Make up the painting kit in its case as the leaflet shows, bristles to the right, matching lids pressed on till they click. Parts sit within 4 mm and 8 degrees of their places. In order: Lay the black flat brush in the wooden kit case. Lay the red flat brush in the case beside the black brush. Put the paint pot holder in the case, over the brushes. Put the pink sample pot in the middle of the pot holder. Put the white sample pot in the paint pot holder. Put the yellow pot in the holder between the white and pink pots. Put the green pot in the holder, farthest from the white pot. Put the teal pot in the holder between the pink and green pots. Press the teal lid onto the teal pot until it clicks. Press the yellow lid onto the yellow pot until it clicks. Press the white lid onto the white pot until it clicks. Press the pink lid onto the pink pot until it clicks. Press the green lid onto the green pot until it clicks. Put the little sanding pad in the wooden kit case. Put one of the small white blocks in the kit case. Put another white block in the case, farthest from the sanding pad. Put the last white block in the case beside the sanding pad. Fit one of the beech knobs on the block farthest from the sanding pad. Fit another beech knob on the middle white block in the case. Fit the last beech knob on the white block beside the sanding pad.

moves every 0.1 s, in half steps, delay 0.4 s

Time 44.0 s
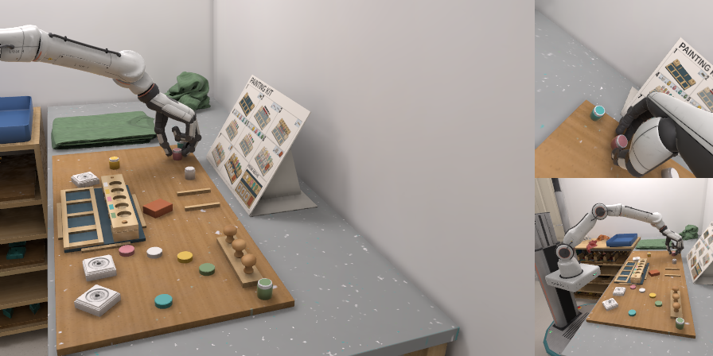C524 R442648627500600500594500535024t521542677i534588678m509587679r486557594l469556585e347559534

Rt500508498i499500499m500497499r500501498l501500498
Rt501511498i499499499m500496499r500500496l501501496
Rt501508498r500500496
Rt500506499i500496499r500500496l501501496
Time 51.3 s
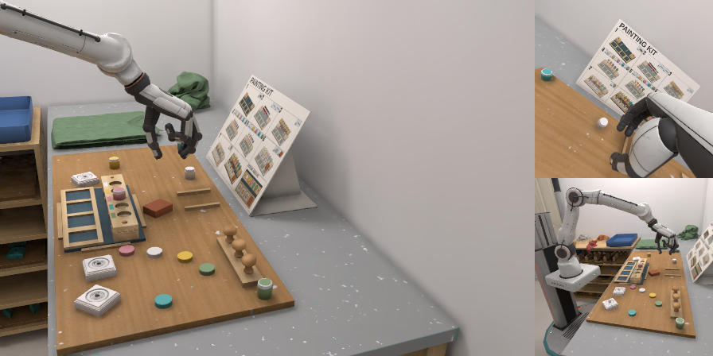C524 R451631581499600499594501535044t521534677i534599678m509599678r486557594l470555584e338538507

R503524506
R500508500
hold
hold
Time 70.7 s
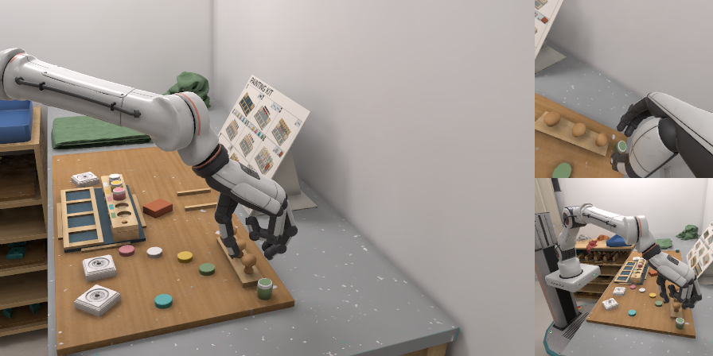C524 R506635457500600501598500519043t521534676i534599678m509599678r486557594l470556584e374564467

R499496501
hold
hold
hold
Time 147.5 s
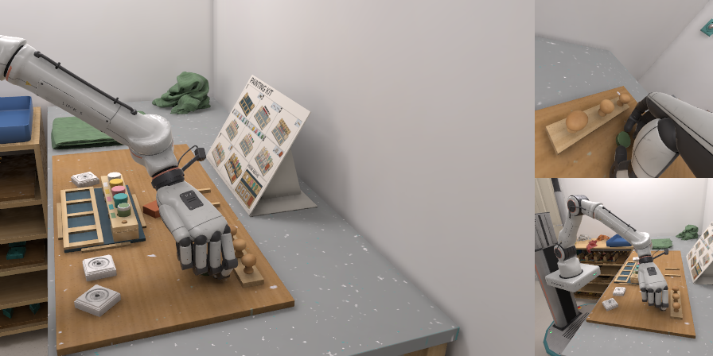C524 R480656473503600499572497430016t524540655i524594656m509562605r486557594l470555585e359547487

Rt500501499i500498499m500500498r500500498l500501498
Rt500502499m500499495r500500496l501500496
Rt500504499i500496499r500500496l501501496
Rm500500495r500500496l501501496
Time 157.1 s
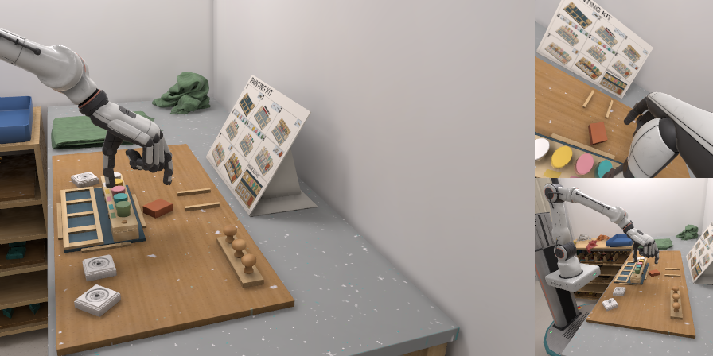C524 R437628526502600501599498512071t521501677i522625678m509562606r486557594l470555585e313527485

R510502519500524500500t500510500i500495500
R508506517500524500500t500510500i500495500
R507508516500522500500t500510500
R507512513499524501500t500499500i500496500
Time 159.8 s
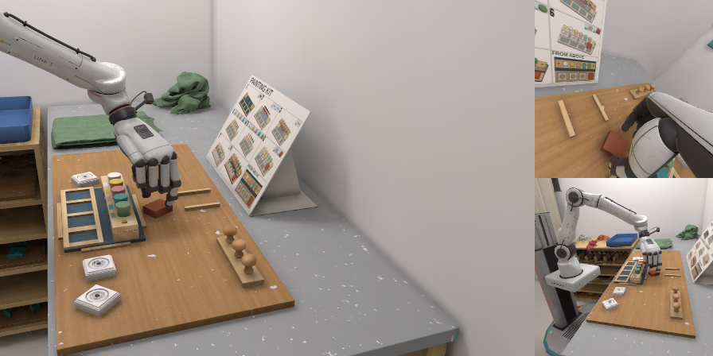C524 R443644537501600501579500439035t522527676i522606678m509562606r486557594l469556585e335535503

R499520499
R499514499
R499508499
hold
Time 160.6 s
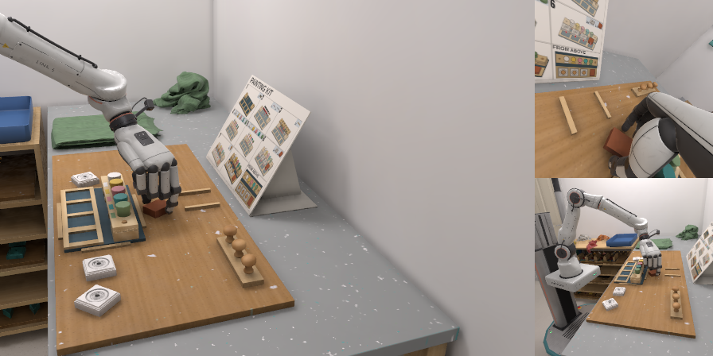C524 R444649537500600501579500439035t522527676i522606678m509562606r486557594l469556585e337536504

Rt500504500i500496500
Rt500504500i500496500
hold
Rt500504500i500496500
Rt500504500i499496500
Rt500499500i499500500
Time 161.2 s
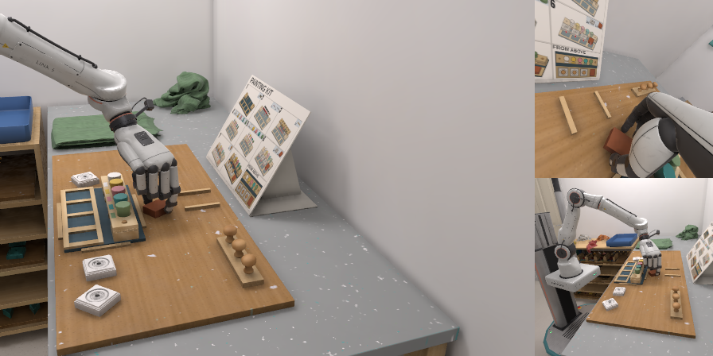C524 R443649537500600501579500439028t522532676i522602678m509562606r486557594l469556585e337536504

Rt500503499i500496499m500500498r500500499l501500499
Rt500507498i501493498m500499495r500500496l501500496
Rt500510498i501491498
Rm500500495r500500496l501501496
Rm500500495r500500496l501501496
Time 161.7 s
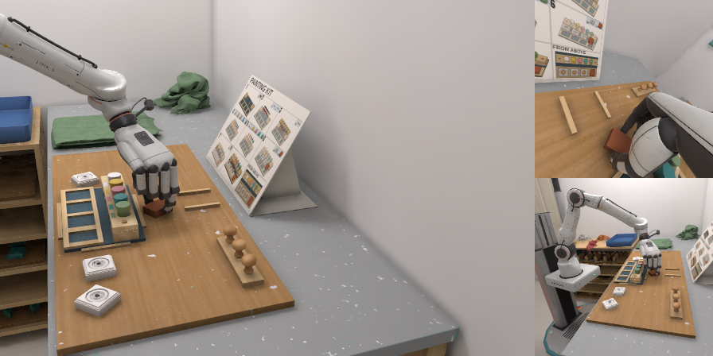C524 R443649537501600501579500439025t521534677i521600678m509562606r486557594l469556585e337536504

Ri501491499r500500496
Rm500500496r500501496l500501497
Rt501509498m500500496r500501496l500501497
R497494497500502500500
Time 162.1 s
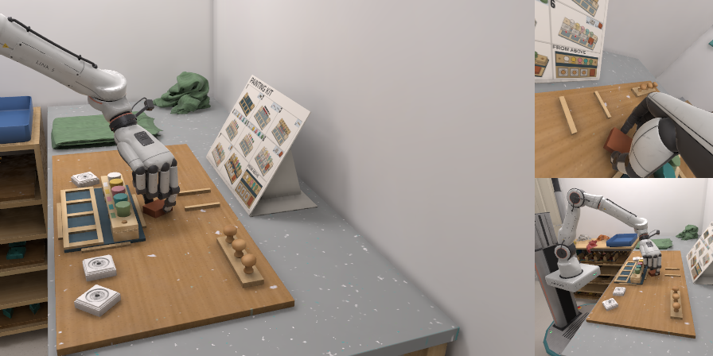C524 R443649537500600501579500439023t521536676i522598678m509562599r486557588l470557579e337536504

R497476497m500500496r499501496l500501497
R496454496500502500500
R489430489500508500500m500501497r499501497l500501498
R481416477500516500500
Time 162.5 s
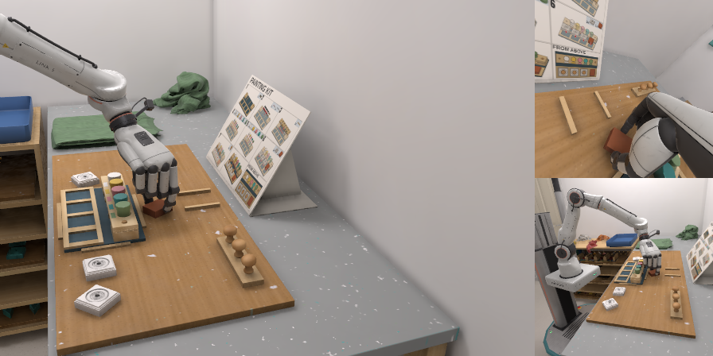C524 R443649537500600500579500439023t521536676i522598678m509561594r486558584l470558576e337536504

R465422461500522500500i501491498m500502498r500502499l500501499
R451436444500524500500
R440456433500526503500
R435474427500528503500
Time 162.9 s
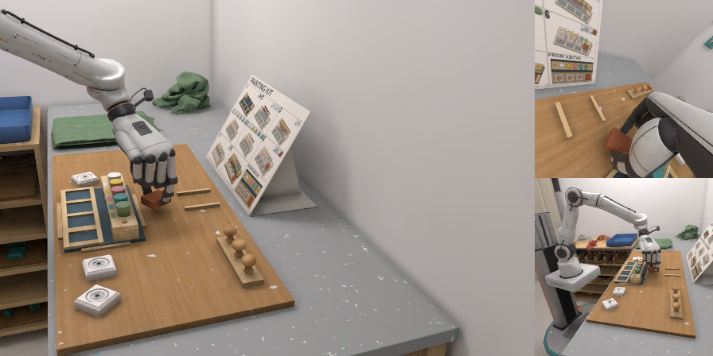C524 R441635535501600500575500434023t521536676i522598678m509562590r486559580l469559573e331533501

R432492421499528501500
R430502420499528501500
R433518423499528504500
R436536428499528504500
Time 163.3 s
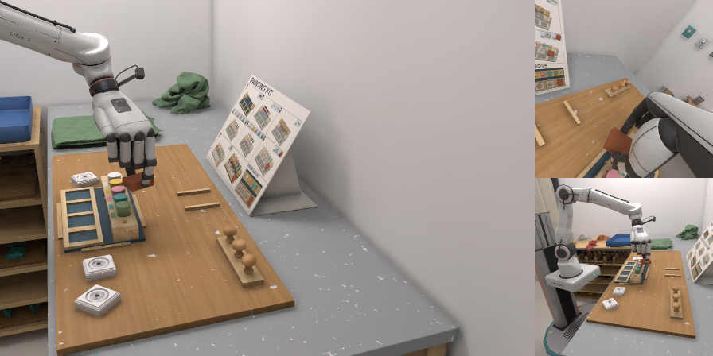C524 R431625524501600501563500422024t521536676i522598678m509564589r486560580l469560573e320529493

R447558440497524503500
R460570456499520501500
R476566473499514501500
R489552486
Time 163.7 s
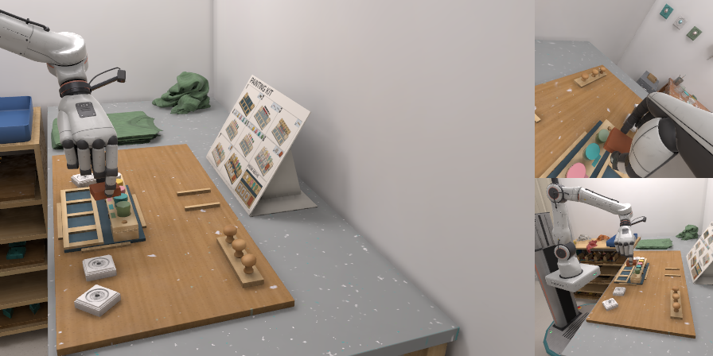C524 R417627508501600502546501411024t521536676i522598678m509564589r486560580l469560573e311527487

R496528496
hold
hold
R499500499
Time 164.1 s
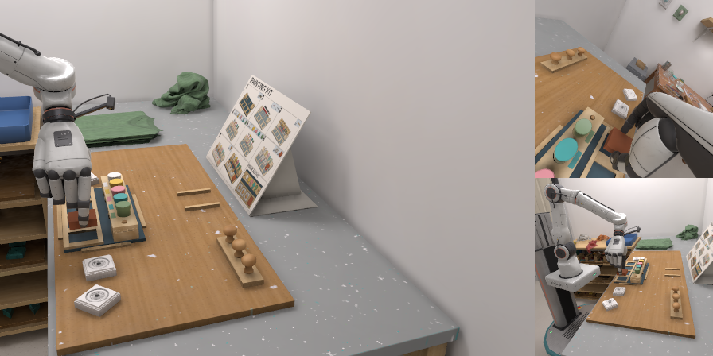C524 R410642500501600501534501406024t521536676i522598678m509564589r486560580l469560573e313527487

hold
R499504499
R499508499499498501500
R499510499
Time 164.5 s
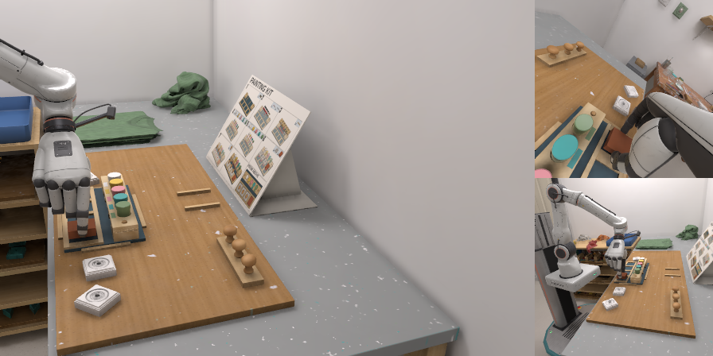C524 R410644500501600501534501406024t521536676i522598678m509564589r486560580l469560573e314527488

R499510499
R499508499
R499498499
hold
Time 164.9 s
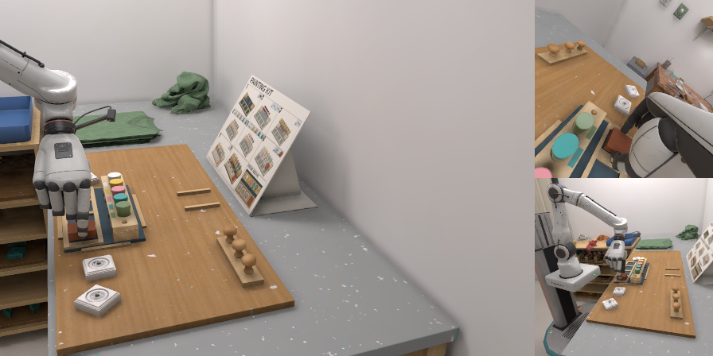C524 R409645500500600500535500406024t521536676i522598678m509564589r486560580l469560573e315528488

hold
hold
hold
hold
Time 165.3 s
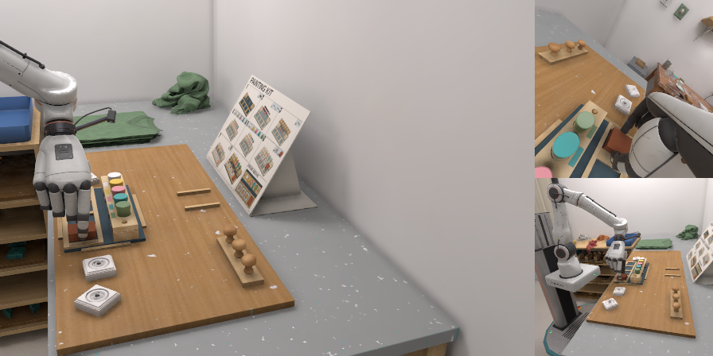C524 R409645500500600500535500406024t521536676i522598678m509564589r486560580l469560573e315528488

hold
R499496499
R499494499
R501496499
hold
R500504500
R500508500
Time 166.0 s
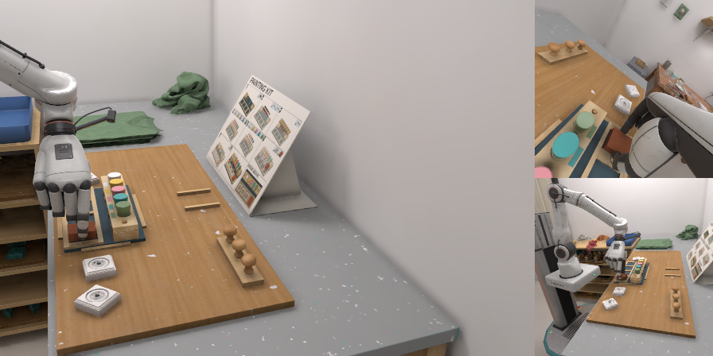C524 R409645500500600500535500406024t521536676i522598678m509564589r486560580l469560573e314528488

R499510499
R499498499
hold
hold
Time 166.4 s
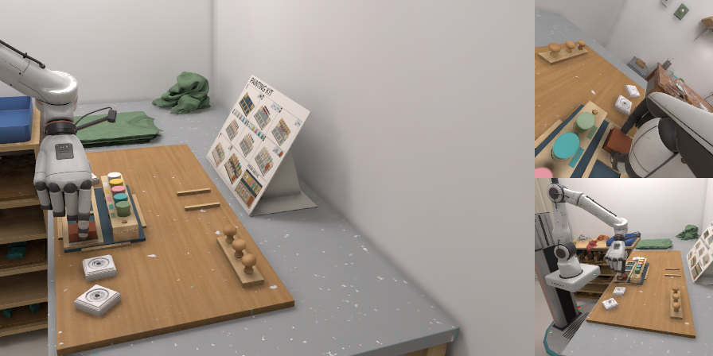C524 R410646500500600500535500406023t521536676i522598678m509564589r486560580l469560573e315528489

hold
hold
hold
hold
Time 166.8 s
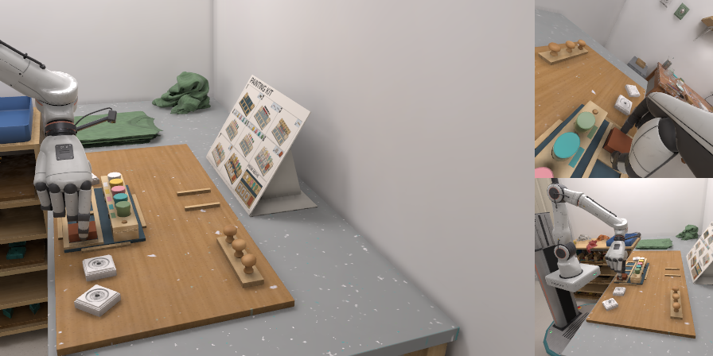C524 R410646500500600500535500406023t521536676i522598678m509564589r486560580l469560573e315528489

R499498499
R499494499
hold
R500498500
R500502500500502500500
R500506500
R499508499
R499508499
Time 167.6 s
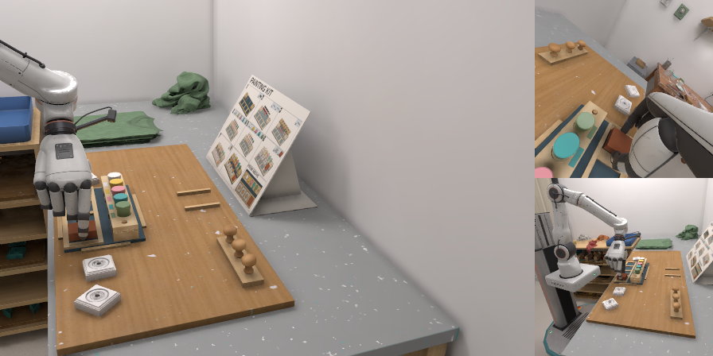C524 R410645500500600500535500406023t521536676i522598678m509564589r486560580l469560573e315528488

R499498499
Rt501507499r499501499
hold
hold
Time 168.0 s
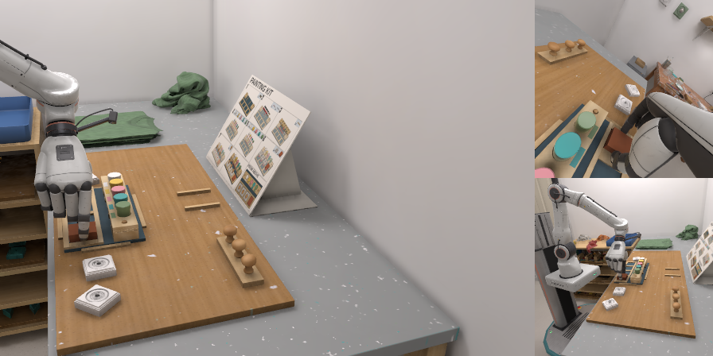C524 R410646500500600500535500406023t521536676i522599678m509564589r486560580l469560573e316528489

hold
hold
hold
R499496499
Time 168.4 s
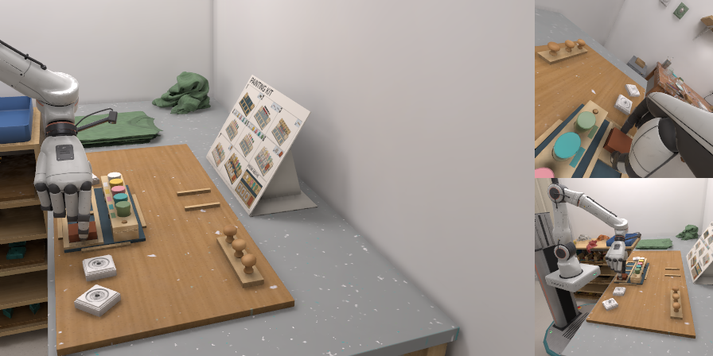C524 R410646500500600500535500406024t521535676i522598678m509564589r485561579l469560572e316528489

R499494499
hold
R499500496
R499504496
R499506499
R499506499
R499506499
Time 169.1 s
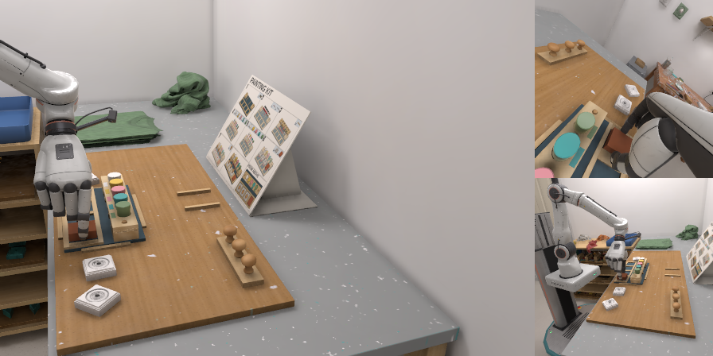C524 R410645500500600500535500406024t521535676i522598678m509564589r485561579l469560572e315528489

R499498499
hold
hold
hold
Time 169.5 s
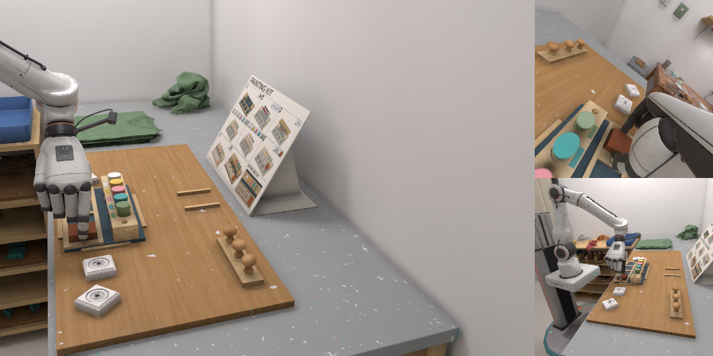C524 R410646500500600500535500406024t521536676i522598678m509564589r485561579l469560572e316528489

hold
hold
Rt500505499i501495499
Rt500501500i500499500
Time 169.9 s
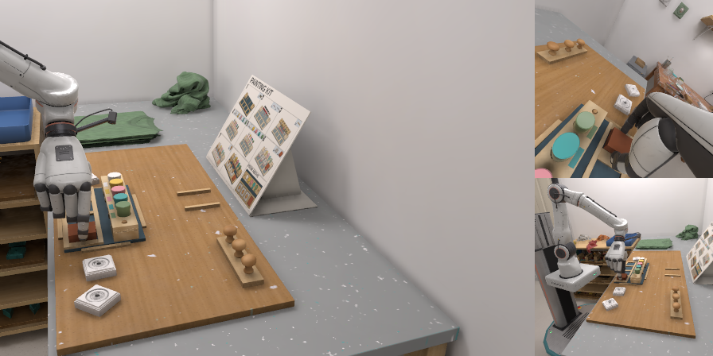C524 R410646500500600500535500406024t521535676i522598678m509564589r485561579l469560572e315528489

Rt500499500i500501500
Rt500498500i500502500
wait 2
R499490499
R500468497t500499500m500499505r500499502l501498503
R506450486500492500500t500494500i500505500m500499508r500499505l500498504
R520444464500478500500t500489500i499511500m500500510r501495507l501497508
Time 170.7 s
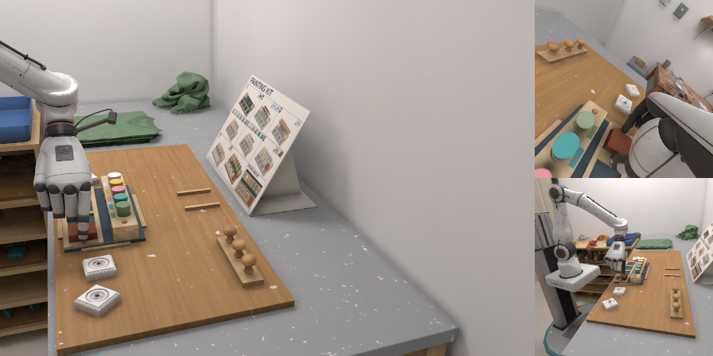C524 R410646500500600500535500406027t521533676i522600678m509564589r485561579l469560572e315528489

R530454445500462500500t500490500m500500509r500498509l501499504
R533470442500450500500i500506500m500499508r500500506l502497505
R528488448501442499500r500501505l501498504
R525496454500440497500m499500503r500500503
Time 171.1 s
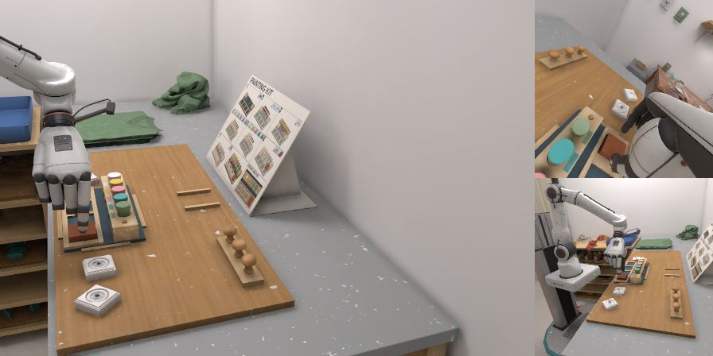C524 R412637496500600500542500409034t521528676i522605678m509563596r486559584l469558577e310527485

R522500459500442497500r500500503l500500502
R517502466500446497500m500500501r500500502l500501502
R515502469500450497500
R510504476500458497500
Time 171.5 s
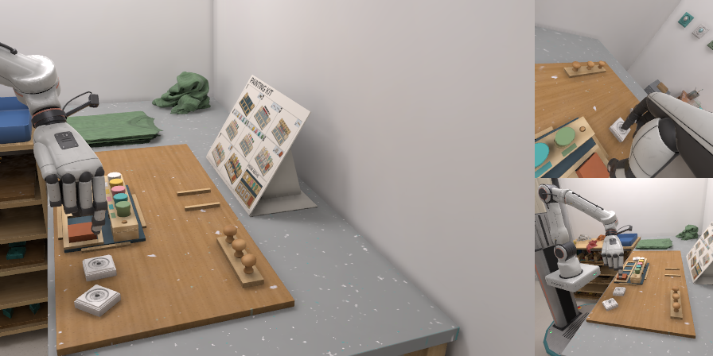C524 R419634484499600501578501438043t521522676i521611678m509562605r486557592l470555583e299527481

R510504482501466496500
R507504485501470496500
R507504485500470497500
R507506485501472499500
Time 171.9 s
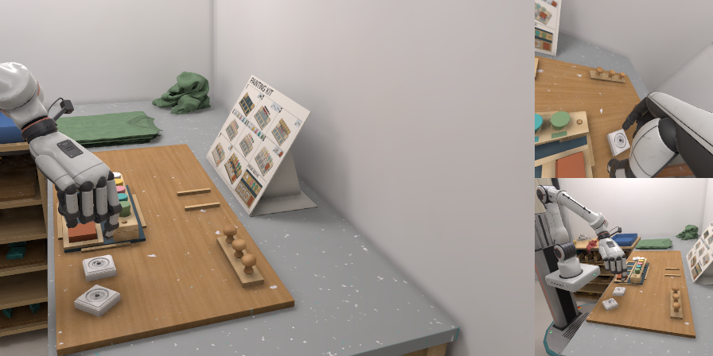C524 R422634479499600500594501466043t521522676i522611678m509562605r486557594l469556585e296527482

R507506487501472499500
R506508489501472499500
R506508489501472499500
R506510489501468499500
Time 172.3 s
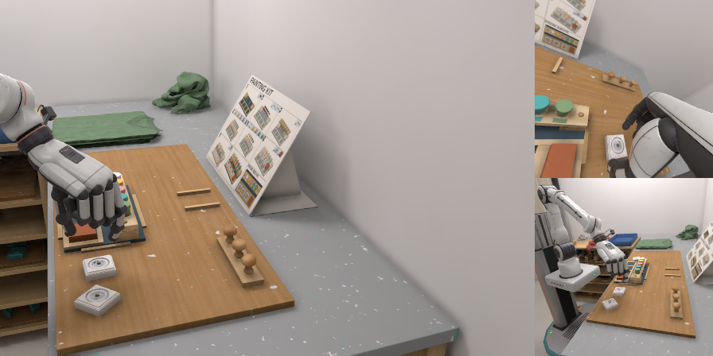C524 R423635475500600500599500488043t521522676i522611678m509562605r486557594l469556585e298527483

R504510490501466499500
R504510490500466500500
R503516492500466500500
R504528493503468500500
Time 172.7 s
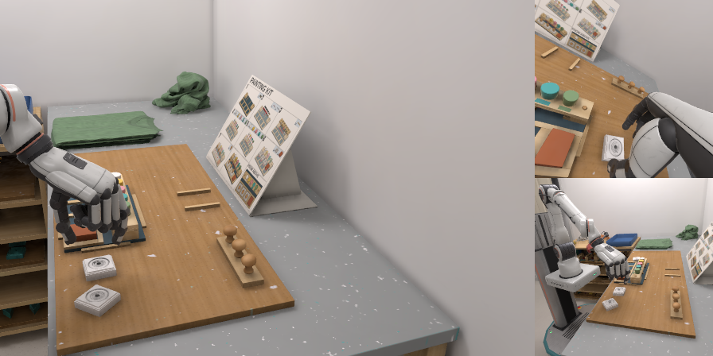C524 R425637473500600500599500511043t521522676i522611678m509562605r486557594l469556585e302527482

R504532493503476500500
R503520494501488499500
hold
R497500500500500500500
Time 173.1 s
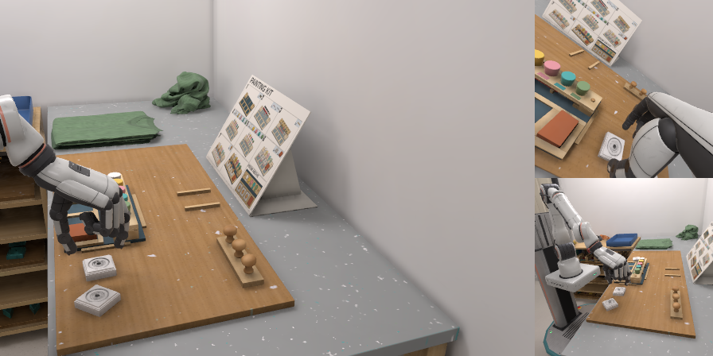C524 R426642471500600500593500538043t521522676i522611678m509562605r486557594l469556585e311527480

R497500500
hold
hold
hold
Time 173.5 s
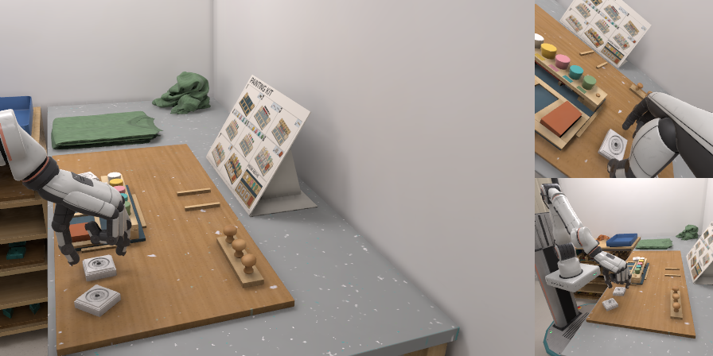C524 R426644471500600500591500541043t521522676i522611678m509562605r486557594l469556585e314527479

R499500501
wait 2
R496480504t500502500i500499500
R491462514t500507500i500493500
R480452536500502500500t500513500i500488500
R467456558t500512500i500488500
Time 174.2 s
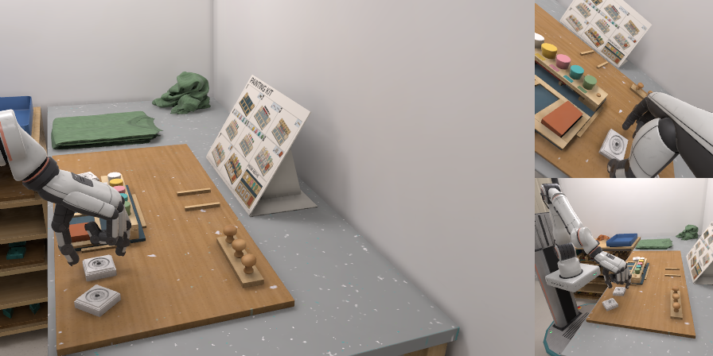C524 R426644471500600500591500540043t521522676i522611678m509562605r486557594l469556585e314527479

R457468576500504500500t500510500i500488500
R452484583500504500500t500509500i500494500
R452496586501504501500t500501500i500496499m500500499r500500499l501500499
R455502583501504501500i499498500m499500500r500499500l501500500
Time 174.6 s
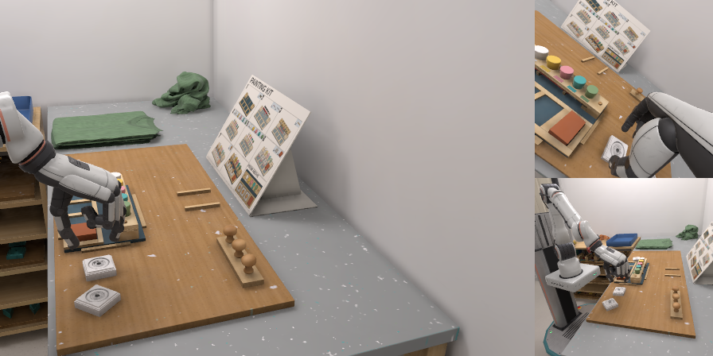C524 R422635478501600500592499539027t521533676i522601678m509562605r486557594l469556585e303527482

R455514580501504501500t500502500i499496500
R459526573t500503500i500498500
R471534551t500501500i500498500m500500501
R484536527t500499500i500499500
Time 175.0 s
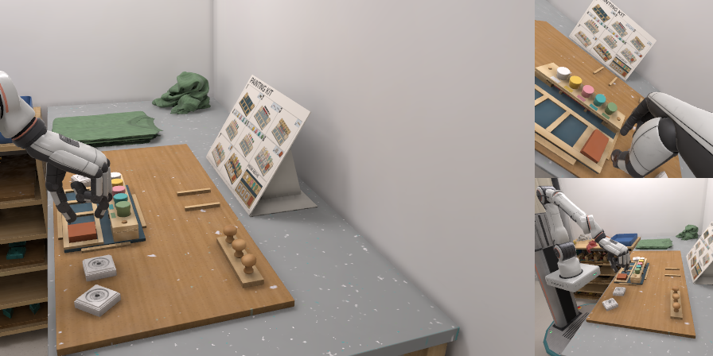C524 R412634497501600500593499536019t521537676i522594678m509562605r486557593l470556584e289528482

R493524510t501503499i501495499m500500499r500501499l500500499
Rt500502500i500499500m499501500r500501500l500499500
R500498500i500498500l501500500
R500498500500502500500t500503499i500496499m500500498r500500498l501500498
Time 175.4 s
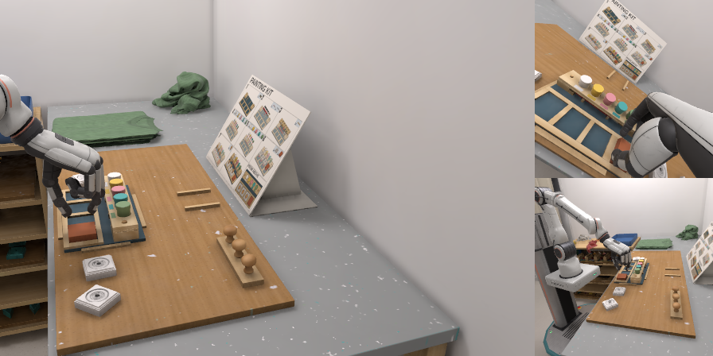C524 R406641508501600500594500535017t521539676i522593678m509561605r486557594l470556584e287528480

Rt500500501i500501500m500500501r499500500l501500500
Ri500501500l500500501
R500500497t500499501m499500502r500500501
R500504497
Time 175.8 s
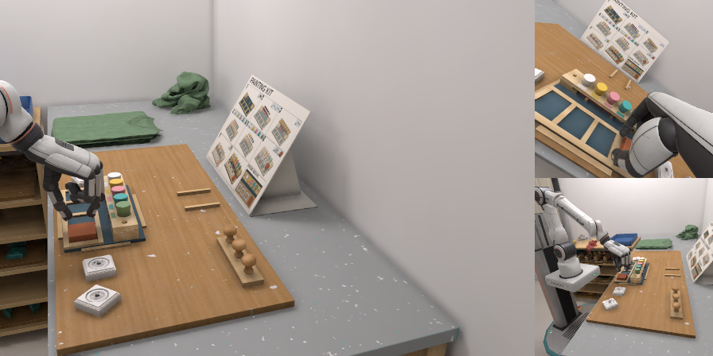C524 R406642508500600500594500535013t521541676i522590678m508562605r486557593l470555584e287528480

R500510497
R501512499m499500500
R501510499i501501500
R500510497m499500500
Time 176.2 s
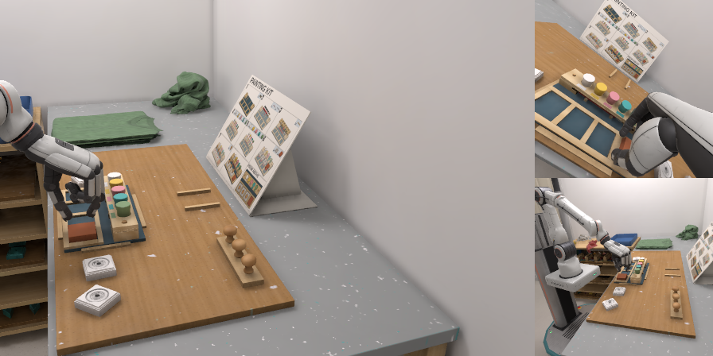C524 R406642508500600500594500534013t521542677i523591678m508562606r486557594l470555585e287528480

R499510499m498500500
R500508500i501501500
R501504499
R501502496
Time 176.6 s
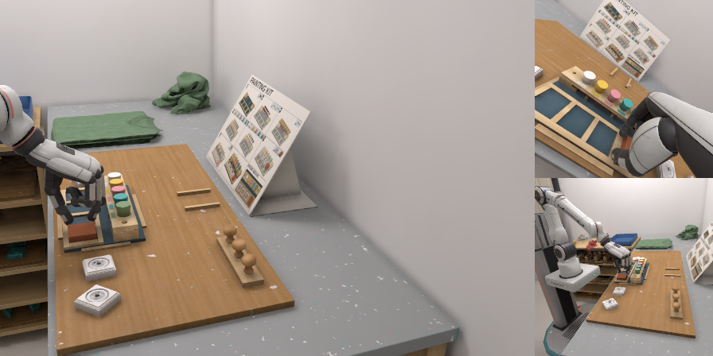C524 R406645508500600500594500534013t522542677i524591678m507562606r486557594l470555585e289528480

R500500494m499500500
R500498494
R501498496i500501500m498500500
R501500496i501500500
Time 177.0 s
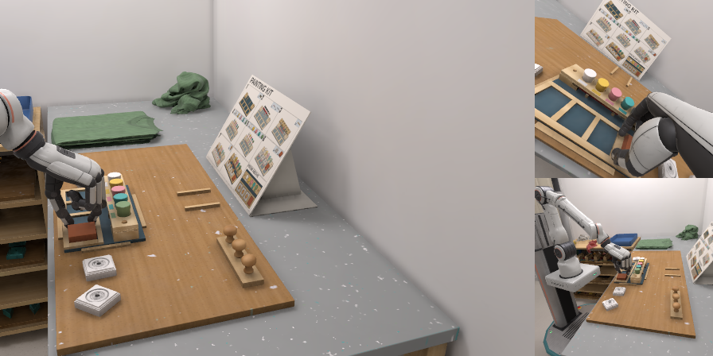C524 R406646508500600500594500534013t522542677i525591678m506562606r486557594l470555585e290527480

R501500496
Rm498500499
R500498497i501501500
Rm498500500
